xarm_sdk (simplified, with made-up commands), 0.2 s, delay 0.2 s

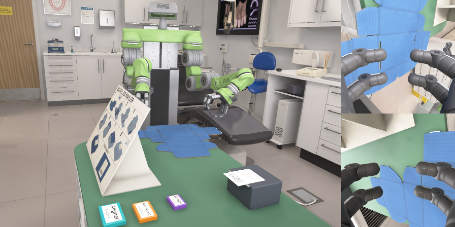R 653 -138 865, 56 -1 -83, -83 1 -56, 43, tips 18 -30 131, 18 30 131, -18 30 131, -18 -30 131. L 615 189 864, 15 -73 -67, 13 -66 74, 27, tips 18 22 130, 18 -22 130, -18 -22 130, -18 22 130. Base. Camera 1882 -158 1216, -96 12 -27, 11 99 3
right.set_servo_cartesian([653.1, -137.5, 864.8, -145.9, -0.1, -90.8])
right.set_gripper_position(292)
right.move_thumb(18.4, -29.8, 130.7)
right.move_index(18.4, 29.6, 130.7)
right.move_middle(-18.4, 29.6, 130.7)
right.move_ring(-18.4, -29.6, 130.7)
left.set_servo_cartesian([614.9, 189.2, 864.4, 132.1, -0.2, 11.2])
left.set_gripper_position(185)
left.move_thumb(18.4, 21.6, 130.4)
left.move_index(18.4, -21.8, 130.1)
left.move_middle(-18.4, -21.9, 130.1)
left.move_ring(-18.4, 21.9, 130.2)
base.move(0.0, 0.0, 0.0)

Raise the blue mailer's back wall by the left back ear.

right.set_servo_cartesian([653.4, -137.2, 839.9, -145.9, -0.1, -90.7])
right.move_thumb(18.4, -30.0, 131.0)
right.move_index(18.4, 29.8, 130.8)
right.move_middle(-18.4, 29.8, 130.8)
right.move_ring(-18.4, -29.8, 130.8)
left.set_servo_cartesian([615.3, 189.2, 840.4, 132.1, -0.2, 11.2])
left.set_gripper_position(186)
left.move_index(18.4, -22.1, 130.2)
left.move_middle(-18.4, -22.2, 130.2)
left.move_ring(-18.4, 22.2, 130.4)
base.move(-0.1, 0.0, 0.0)
